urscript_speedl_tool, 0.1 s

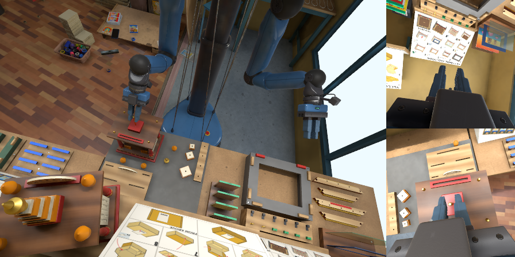R -158 740 412, -14 82 -55, -97 0 25, 17. L 551 637 323, 3 50 -87, 100 0 3, 21. Base. Camera 1822, 11 89 45, 99 -13 0

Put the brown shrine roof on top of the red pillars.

speedl(in_tool([0.000, 0.001, -0.018, 0.00, 0.00, 0.00]), a=5) # right
rq_move(208) # right
speedl(in_tool([0.000, 0.000, 0.000, 0.00, 0.00, 0.00]), a=5) # left
rq_move(200) # left
set_base([0.000, 0.000, 0.00])
